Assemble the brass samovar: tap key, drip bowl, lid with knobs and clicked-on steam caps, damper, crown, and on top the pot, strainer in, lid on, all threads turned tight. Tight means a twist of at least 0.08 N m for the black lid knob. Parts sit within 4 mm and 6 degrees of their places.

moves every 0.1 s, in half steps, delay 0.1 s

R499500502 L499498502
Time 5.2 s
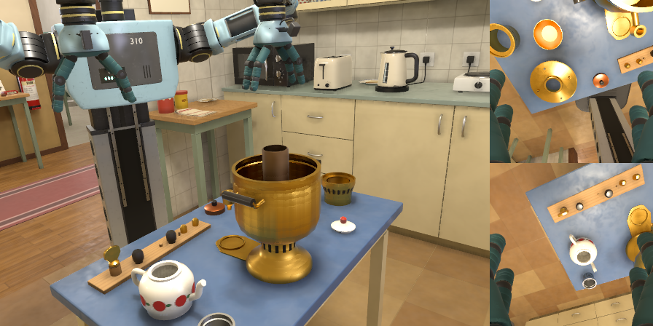C520 R425528423500600500587500549112t519434631i519566631m481566631r481434631e349476435 L515530467500600500413500451112t519566631i519434631m481434631r481566631e526487542

R499494502 L499494502
R499480502e503482499 L499480502e499482497
R497460501e503464499 L497462501e499464497
R496444502e502450501 L496444502e499448497
R496438502e502448501 L496438502e498446496
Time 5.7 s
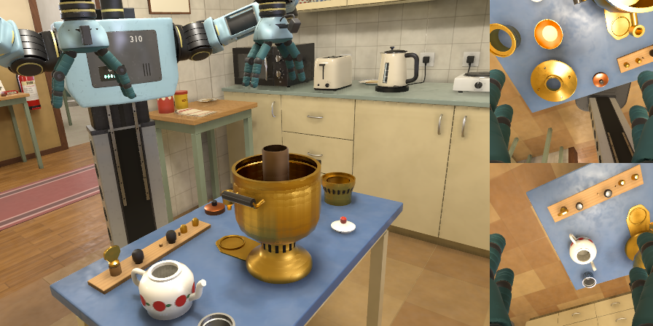C520 R425525423500600500587500549112t519434631i519566631m481566631r481434631e350473435 L515527467500600500413500451112t519566631i519434631m481434631r481566631e525484542

R498444503e503450499 L498442503e498450496
R499448502e503452499 L499446502e500450496
R499458502e502452497 L499458502e501452498
R499472502e502464497 L499472502e501462498
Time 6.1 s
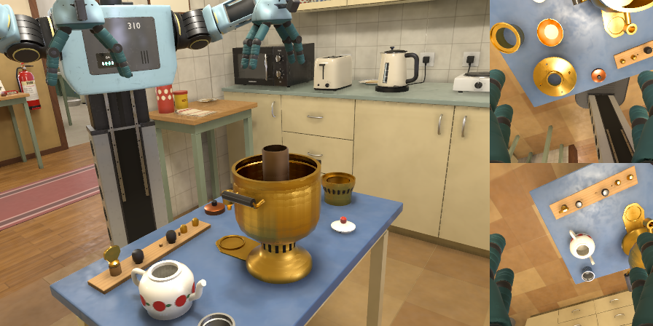C520 R425515423500600500587500549112t519434631i519566631m481566631r481434631e349464435 L515517467500600500413500451112t519566631i519434631m481434631r481566631e525475542

hold
hold
R497498501
hold
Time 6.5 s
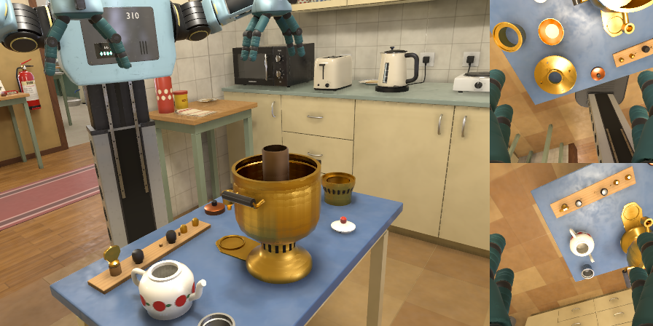C520 R425512423500600500587500549112t519434631i519566631m481566631r481434631e349460435 L515514467500600500413500451112t519566631i519434631m481434631r481566631e526471542

hold
hold
B502500502
B509500512
B520499527
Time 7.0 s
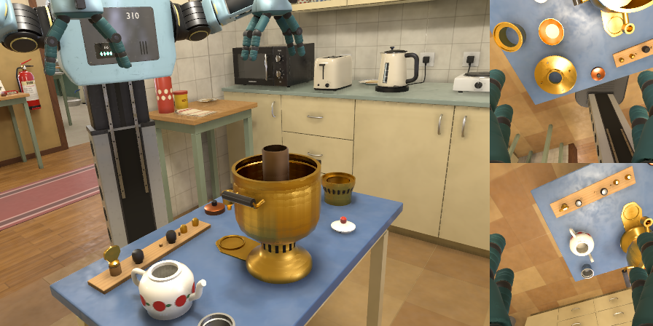C520 R426511423500600500587500549112t519434631i519566631m481566631r481434631e350460434 L515513467500600500413500451112t519566631i519434631m481434631r481566631e526471542

B531499542
B539500553
B545500560
B547500563
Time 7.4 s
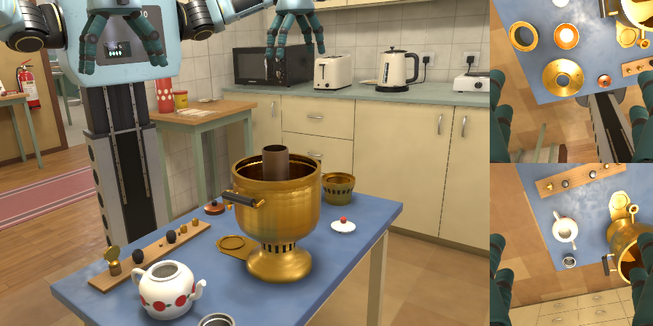C520 R449512415500600500579500561112t519434631i519566631m481566631r481434631e369460418 L531514471500600500421500439112t519566631i519434631m481434631r481566631e530471546

B545500562
B540500555
B533500545
B523500531
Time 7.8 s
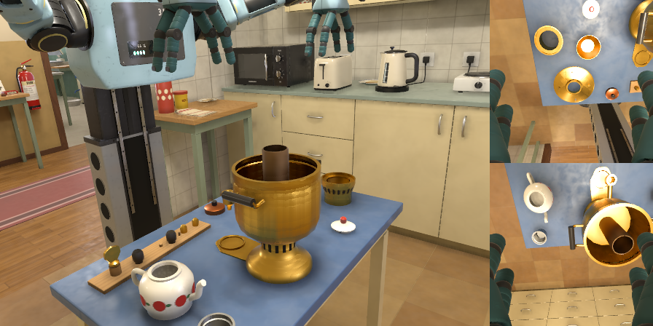C520 R480512409500600500567500574112t519434631i519566631m481566631r481434631e401460398 L552514479500600500433500426112t519566631i519434631m481434631r481566631e537471553

B511500515
hold
hold
hold
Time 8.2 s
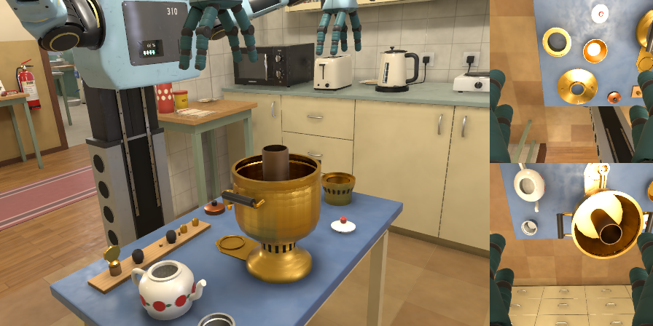C520 R487511409500600500564500577112t519434631i519566631m481566631r481434631e412460393 L556514482500600500436500423112t519566631i519434631m481434631r481566631e539471556

hold
hold
hold
hold
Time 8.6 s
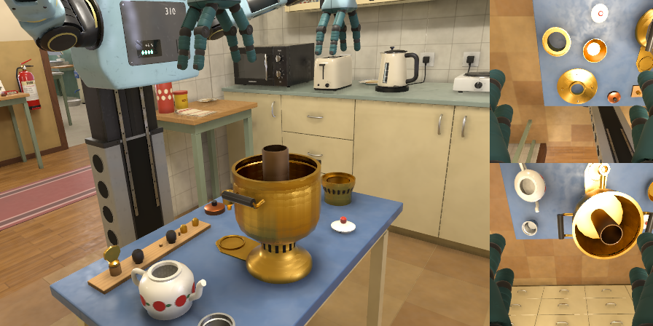C520 R487512409500600500564500577112t519434631i519566631m481566631r481434631e412460393 L556514481500600500436500423112t519566631i519434631m481434631r481566631e539471555

hold
R482520503500488500500t500508500i500492500m500492500r500508500 L488524504496496500500t500492500i500508500m500508500r500492500
R466548502500474500500t500512500i500488500m500488500r500512500 L481554507490490501500t500488500i500512500m500512500r500488500
R445582501500458500500t500511500i500489500m500489500r500511500 L469594511483484504500t500489500i500512500m500512500r500488500
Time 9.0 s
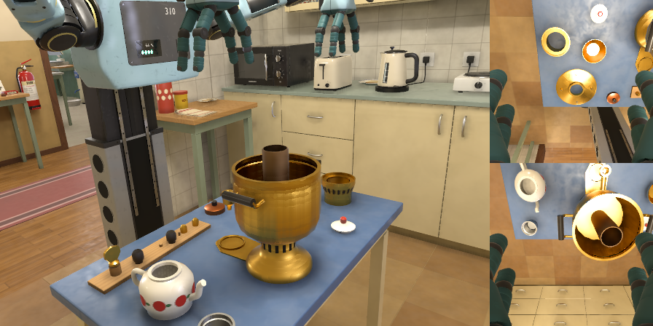C520 R486513409500600500562500579107t519439632i519562632m481562632r481438632e412460393 L555516482500600499437499423107t519561631i519438631m481438631r481562631e539471556

R429606504500444500500t500511499i500489499m500489499r500510499 L459622516480478506500t500489500i500511500m500511500r500489500
R415622507500436500500t500511500i500489500m500489500r500511500 L450640518476474508500t500489500i500511500m500511500r500489500
R406628509500430500500t500511500i500489500m500489500r500511500 L448650519473472509500t500489500i500511500m500511500r500489500
R405632508500428500500t500512500i500488500m500488500r500512500e430560484 L447654520473472509500t500489500i500511500m500511500r500489500e482556562
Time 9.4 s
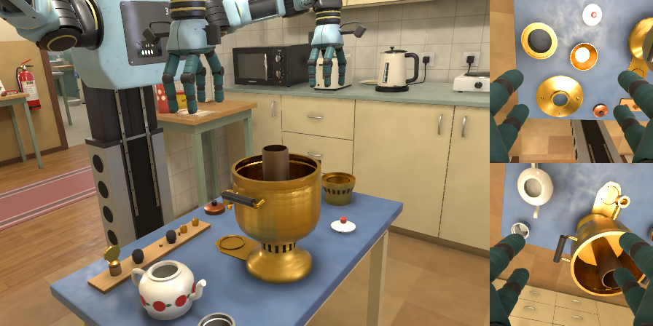C520 R474532410500600500533500594078t519454631i519548631m481548631r481452631e402468388 L548537484498599487448488416079t519547631i519452631m481452631r481548631e539480566

R404632510502428501500t500512500i500489500m500489500r500511500 L448656522472472511500t500489500i500511500m500511500r500489500e478550557
R404632512502430501500t500512500i500489500m500489500r500511500 L449656520472474511500t500489500i500511500m500511500r500489500
R403630514500430500500t500512500i500488500m500488500r500512500 L449656520473474513500t500488500i500511500m500511500r500489500
R402628516500430500500t500512500i500488500m500488500r500512500e427574506 L452656519473474513500t500488500i500512500m500512500r500488500
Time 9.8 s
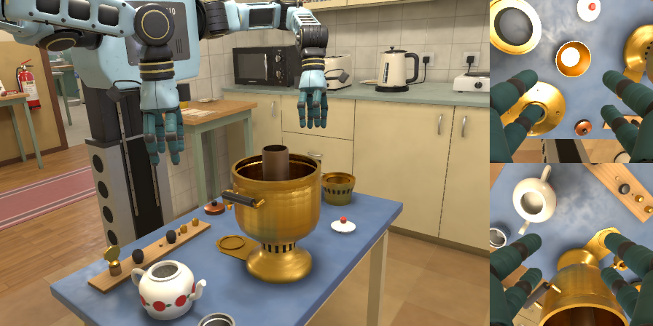C520 R458555411500600500490500600051t519468631i519535631m481535631r481464631e390479386 L540564486495596471463471412053t519533631i519464632m481464632r481536631e536489575

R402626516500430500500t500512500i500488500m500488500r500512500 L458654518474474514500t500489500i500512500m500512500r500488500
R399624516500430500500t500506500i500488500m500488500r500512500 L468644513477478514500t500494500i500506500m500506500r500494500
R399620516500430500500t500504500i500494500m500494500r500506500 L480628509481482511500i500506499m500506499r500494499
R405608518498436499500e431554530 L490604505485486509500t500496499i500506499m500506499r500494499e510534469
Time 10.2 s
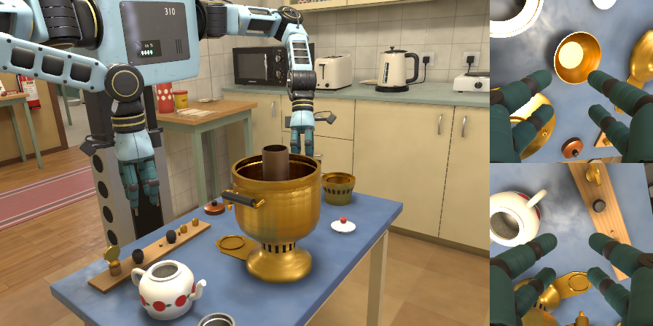C520 R441577414500600501450500587025t519480631i519521632m481521632r481478632e377491387 L533590488492590457479456413030t519522631i519475632m481475632r481525632e535497576

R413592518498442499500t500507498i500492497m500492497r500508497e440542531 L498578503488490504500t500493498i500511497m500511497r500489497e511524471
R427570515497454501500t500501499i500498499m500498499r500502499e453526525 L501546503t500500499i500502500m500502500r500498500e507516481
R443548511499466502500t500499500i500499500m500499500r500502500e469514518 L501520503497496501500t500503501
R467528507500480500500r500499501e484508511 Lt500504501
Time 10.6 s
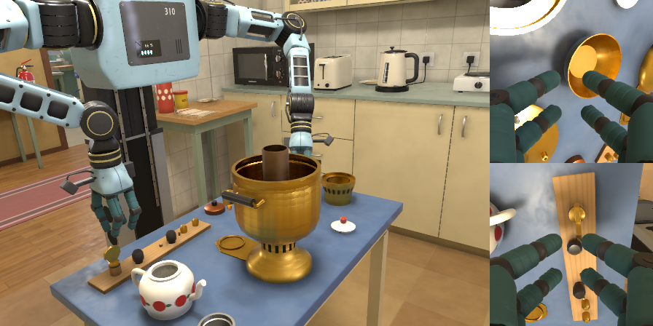C520 R427593416500600500425500566017t519484630i519517630m481517630r481483630e367498392 L533602489492587451485450415020t519518630i519482630m481482630r481518630e536502572

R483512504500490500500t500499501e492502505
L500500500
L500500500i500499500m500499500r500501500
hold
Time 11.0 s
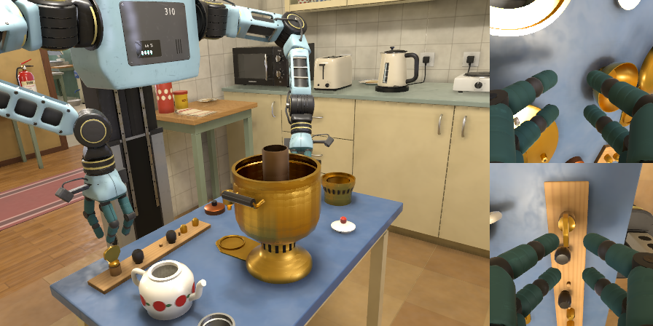C520 R424595417500600500420500561020t519482631i519518631m481518631r481482631e364499394 L533603488492587451486450414025t519521631i519480631m481480631r481520631e536502571

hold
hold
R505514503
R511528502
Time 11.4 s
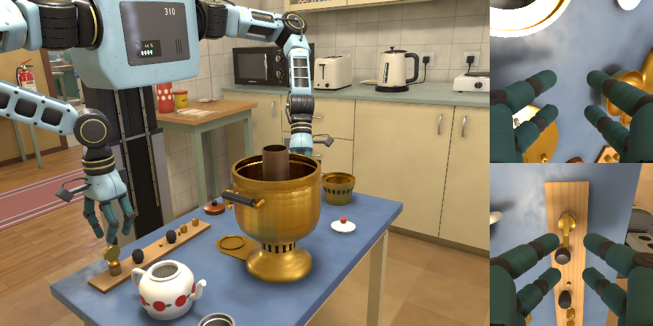C520 R424595417500600500421500561020t519482631i519518631m481518631r481482631e364499394 L533603488492587451486450414026t519521631i519479631m481479631r481521631e536502571

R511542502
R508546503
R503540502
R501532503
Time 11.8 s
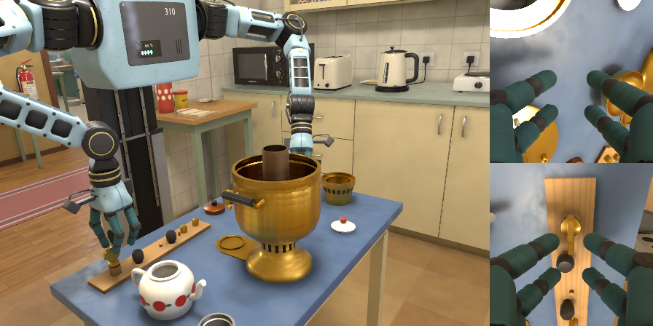C520 R426602417500600500421500561020t519482631i519518631m481518631r481482631e370501391 L533603488492587451486450414026t519521631i519479631m481479631r481521631e536502571

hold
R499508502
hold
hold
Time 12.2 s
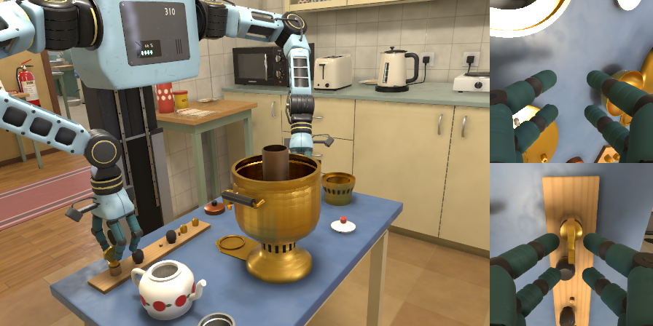C520 R426606417500600500421500561020t519482631i519518631m481518631r481482631e373503390 L533603488492587451486450414026t519521631i519479631m481479631r481521631e536502571

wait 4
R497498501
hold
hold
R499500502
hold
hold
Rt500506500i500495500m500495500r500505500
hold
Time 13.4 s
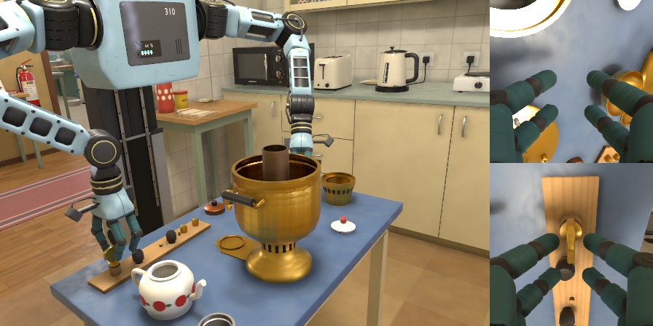C520 R426606417500600500421500561020t519482631i519518631m481518631r481482631e372503390 L533603488492587451486450414026t519521631i519479631m481479631r481521631e536502571

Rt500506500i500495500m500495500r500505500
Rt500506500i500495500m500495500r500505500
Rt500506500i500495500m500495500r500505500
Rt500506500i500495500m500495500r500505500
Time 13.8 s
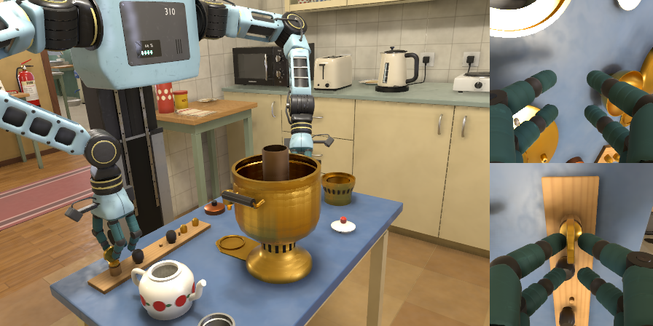C520 R426606417500600500421500561007t519489631i519513631m481513631r481487631e372503390 L533603488492587451486450414026t519521631i519479631m481479631r481521631e536502571

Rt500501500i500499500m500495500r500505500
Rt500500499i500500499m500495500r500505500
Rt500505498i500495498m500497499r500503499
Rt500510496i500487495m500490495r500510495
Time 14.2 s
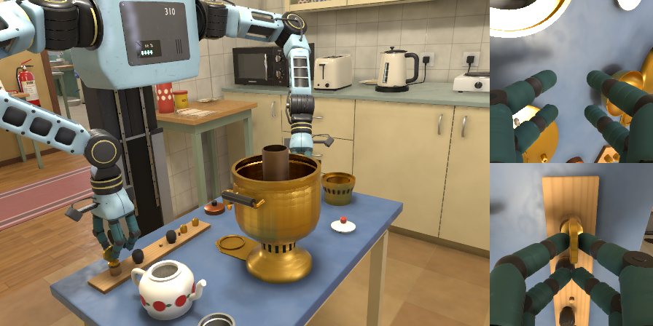C520 R426606417500600500421500561004t519492632i519512632m481507631r481493631e372503390 L533603488492587451486450414026t519521631i519479631m481479631r481521631e536502571

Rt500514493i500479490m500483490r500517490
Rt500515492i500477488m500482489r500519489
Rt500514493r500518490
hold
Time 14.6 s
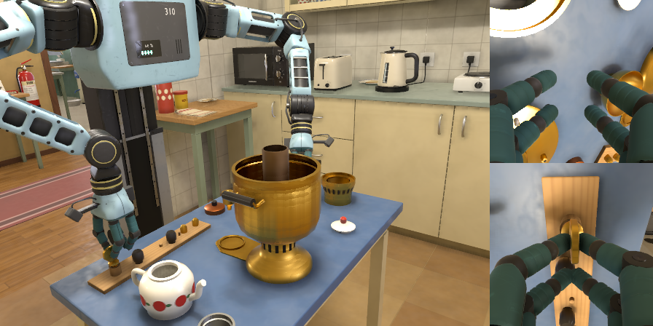C520 R426606417500600500421500561000t519494631i519511631m481505630r481495630e372503390 L533603488492587451486450414026t519521631i519479631m481479631r481521631e536502571

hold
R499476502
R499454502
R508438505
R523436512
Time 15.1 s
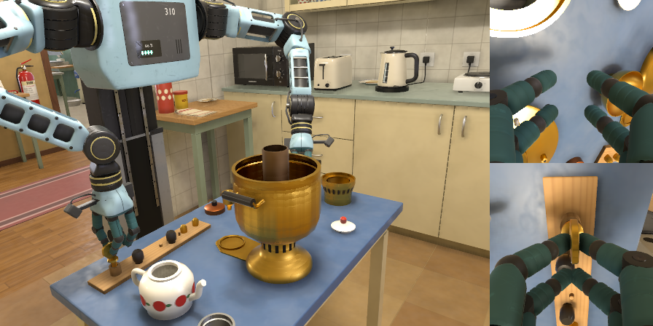C520 R426602417500600500421500561000t519494631i519511631m481505630r481495630e370502391 L533603488492587451486450414026t519521631i519479631m481479631r481521631e536502571

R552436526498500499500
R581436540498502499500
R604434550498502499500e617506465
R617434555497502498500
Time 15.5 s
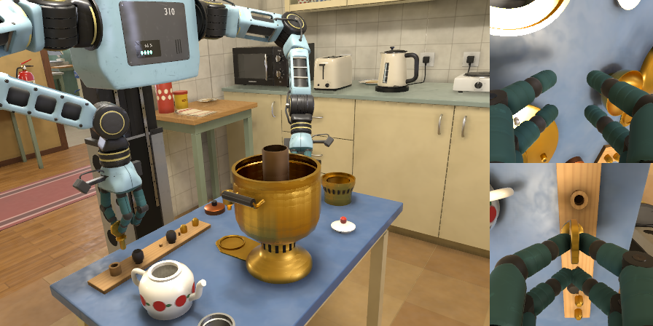C520 R434591421501600499421501561000t519494631i519510631m481505630r481495630e374501389 L533602488492587451486450414026t519521631i519479631m481479631r481521631e536502571

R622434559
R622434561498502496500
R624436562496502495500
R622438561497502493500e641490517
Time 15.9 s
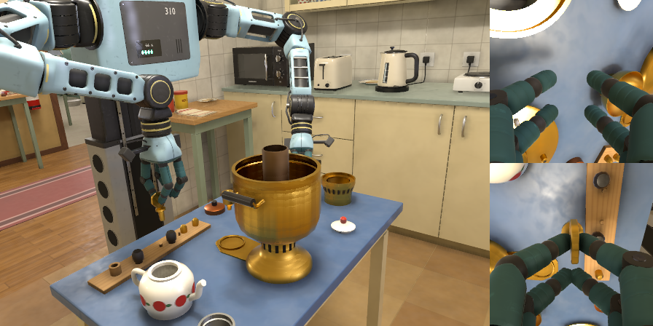C520 R455580430502600498422503562000t519494631i519510631m481505630r481495630e398502385 L533603488492587451486450414026t519521631i519479631m481479631r481521631e536502571

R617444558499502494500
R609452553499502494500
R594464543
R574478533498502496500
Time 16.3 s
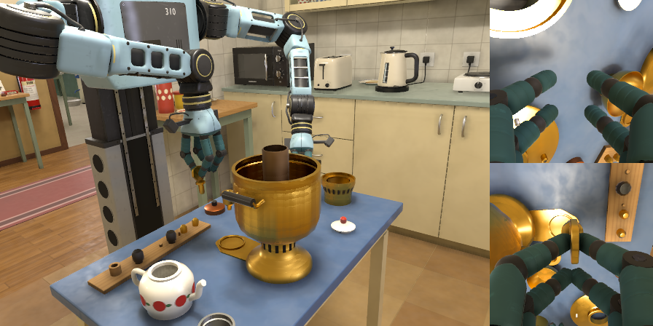C520 R476571440504600496423506563000t519494631i519510631m481505630r481495630e421500388 L533603489492587451486450414026t519521631i519479631m481479631r481521631e536502572

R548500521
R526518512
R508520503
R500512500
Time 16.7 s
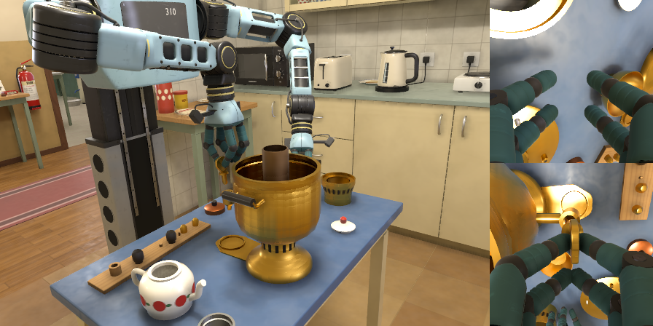C520 R486569444505600495423507564000t519494631i519510631m481505630r481495630e431501393 L533603489492587451486450414026t519521631i519479631m481479631r481521631e536502572

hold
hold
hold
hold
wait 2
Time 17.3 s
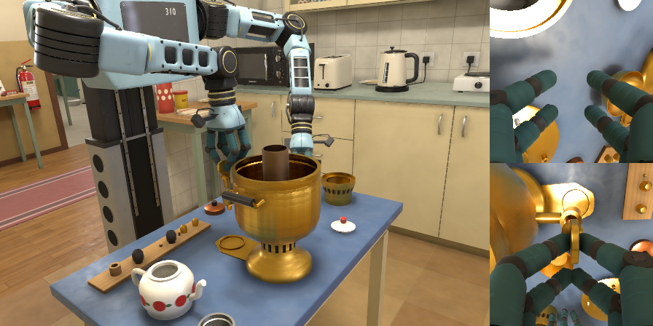C520 R487571444505600495423507564000t519494631i519510631m481505630r481495630e432502393 L533603489492587451486450414026t519521631i519479631m481479631r481521631e536502572

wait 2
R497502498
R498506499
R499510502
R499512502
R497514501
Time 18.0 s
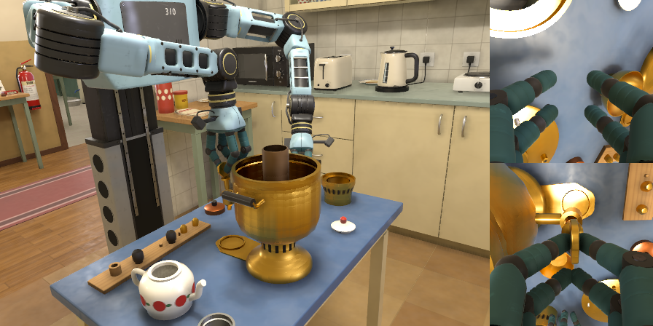C520 R487572444505600495423507564000t519494631i519510631m481505630r481495630e432502393 L533603489492587451486450414026t519521631i519479631m481479631r481521631e536502572

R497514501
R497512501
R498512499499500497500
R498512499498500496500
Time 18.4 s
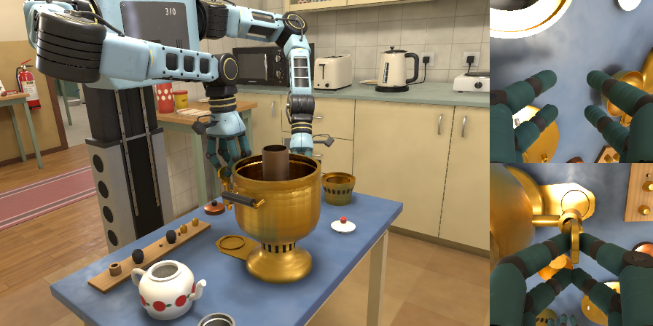C520 R487575445505600495423507564000t519494631i519510631m481505630r481495630e432504394 L533603489492587451486450414026t519521631i519479631m481479631r481521631e536502572

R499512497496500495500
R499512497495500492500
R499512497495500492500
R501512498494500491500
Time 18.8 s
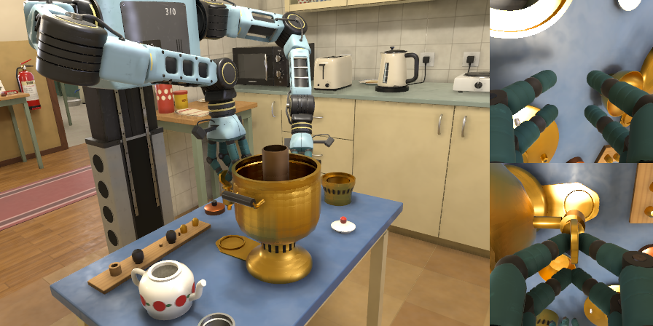C520 R487577444508599493423511563000t519494631i519510631m481505630r481495630e432505394 L533603489492587451486450414026t519521631i519479631m481479631r481521631e536502572

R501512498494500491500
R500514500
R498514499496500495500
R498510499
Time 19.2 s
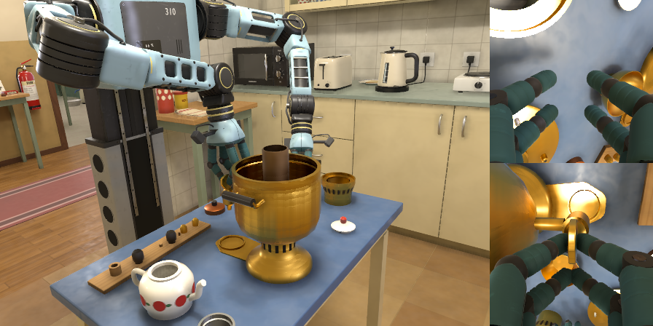C520 R488580444512599490424516563000t519494631i519510631m481505630r481495630e432506394 L533603489492587451486450414026t519521631i519479631m481479631r481521631e536502572

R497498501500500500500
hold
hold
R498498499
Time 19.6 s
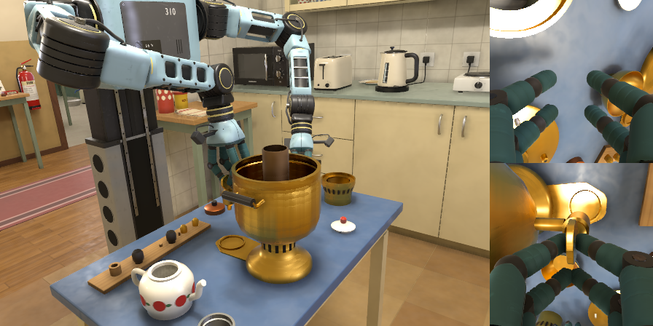C520 R488580444512599489424516563000t519493631i519509630m481505630r481495630e432506394 L533603489492587451486450414026t519521631i519479631m481479631r481521631e536502571

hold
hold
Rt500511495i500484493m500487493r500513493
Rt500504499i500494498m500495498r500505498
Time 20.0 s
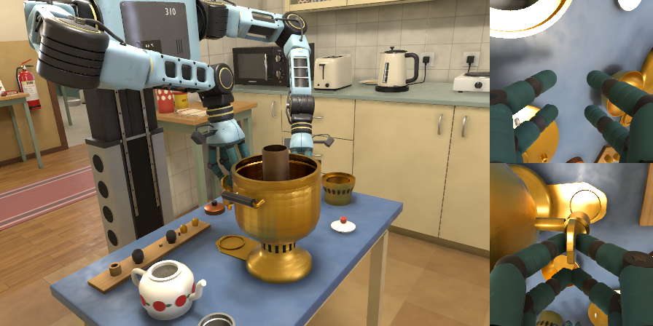C520 R488580444513599490424516563000t519493631i519509630m481505630r481495630e432506394 L533603489492587451486450414026t519521631i519479631m481479631r481521631e536502572

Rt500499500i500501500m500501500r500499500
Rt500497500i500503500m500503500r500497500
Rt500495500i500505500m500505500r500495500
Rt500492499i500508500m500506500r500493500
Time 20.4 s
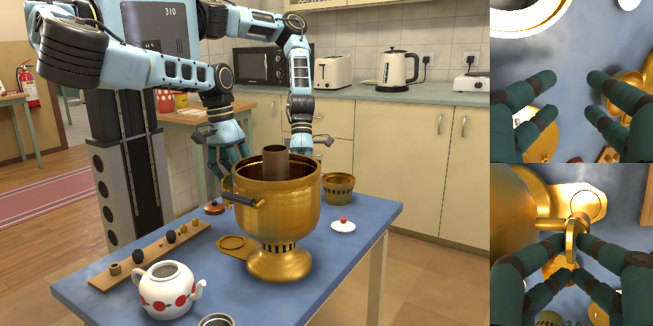C520 R488580444513599489424516563005t519490632i519512631m481508630r481492630e432506394 L533603489492587451486450414026t519521631i519479631m481479631r481521631e536502572

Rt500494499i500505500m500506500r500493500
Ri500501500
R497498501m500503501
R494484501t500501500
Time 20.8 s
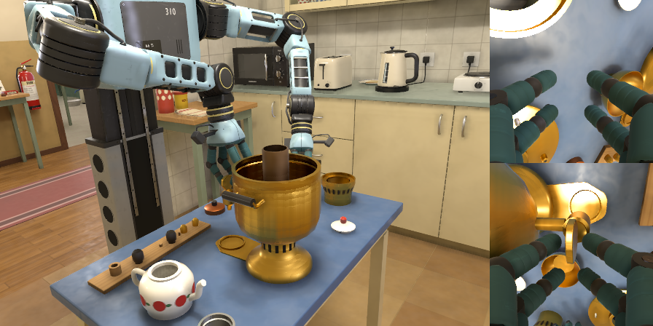C520 R488580444513599489424516563017t519484631i519517631m481514630r481485630e432506394 L533603489492587451486450414026t519521631i519479631m481479631r481521631e536502572

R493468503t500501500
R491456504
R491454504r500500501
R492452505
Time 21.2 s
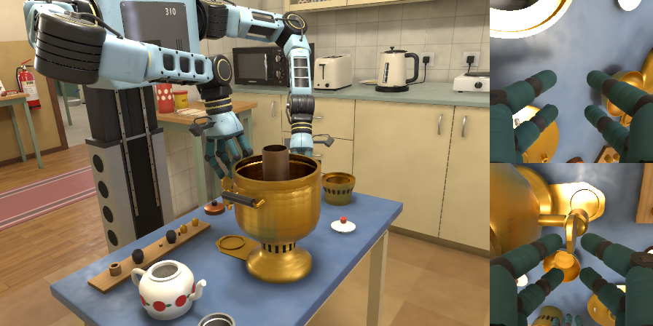C520 R487574444513599489424517563015t519485631i519516631m481515631r481485630e431504394 L533603489492587451486450414026t519521631i519479631m481479631r481521631e536502572

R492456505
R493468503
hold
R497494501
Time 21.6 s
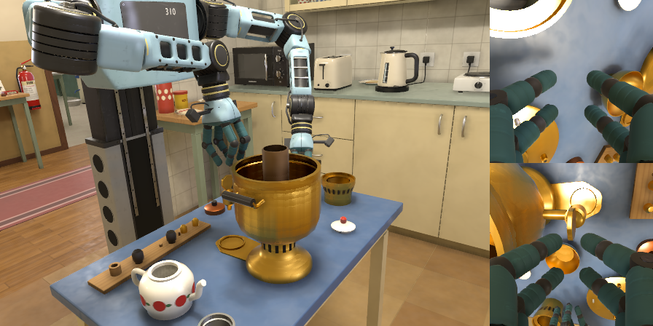C520 R486568445513599490424517563015t519485631i519516631m481515631r481485631e431501393 L533603489492587451486450414026t519521631i519479631m481479631r481521631e536502572

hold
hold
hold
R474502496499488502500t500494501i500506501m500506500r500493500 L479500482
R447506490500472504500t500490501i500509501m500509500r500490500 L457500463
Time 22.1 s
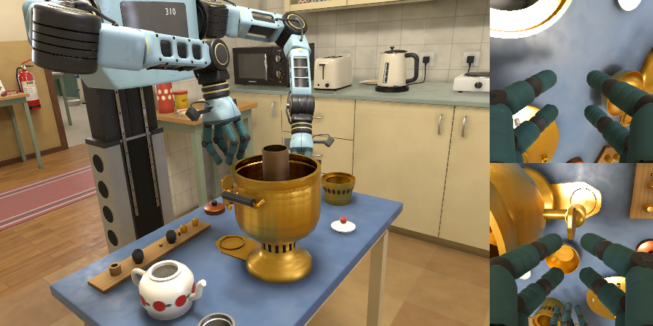C520 R486567445513599489424516563015t519485631i519516631m481516631r481485631e431501393 L533603489492587451486450414026t519521631i519479631m481479631r481521631e536502572

R414516478499454509500t500492500i500508500 L435500442
R391530466500438512500 L425500431
R381550455499430513500e397496468 L431500437
R382568446500426514500e387500473 L444500450498500499500
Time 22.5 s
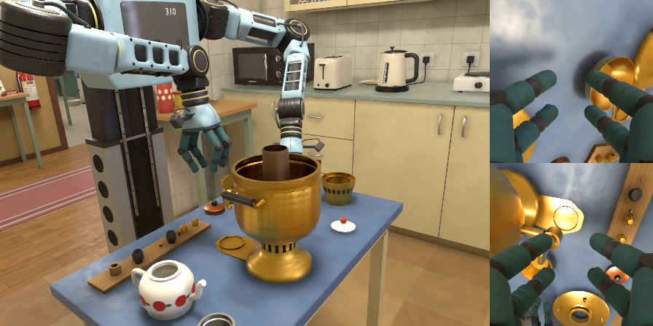C520 R472571441511599492409513539032t519476631i519524631m481524631r481475631e421500388 L523603479492587451486450414026t519521631i519479631m481479631r481521631e537507566

R388580441500426514500m500501500e384502481 L464498470
R394586439501426513500e388504490
R397588439502428511500e394502499
R401588439504430509500e393512508
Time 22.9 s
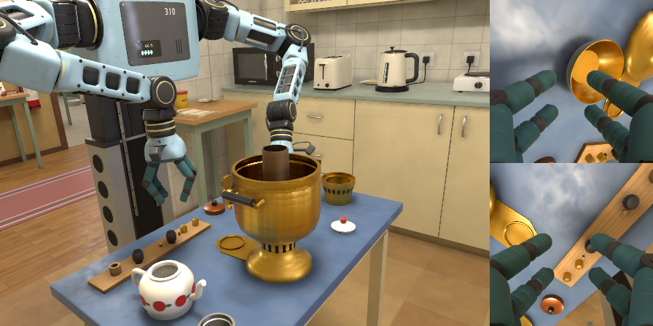C520 R453585431506600496400506496033t519476631i519525631m481525631r481475631e401500385 L517603474492587451486450415026t519521631i519479631m481479631r481521631e538512562

R411578446502436508500e399520514
R422568450503444507500e417520518 L500500500
R439554461501456506500e440516516
R454540471501468503500e458510514
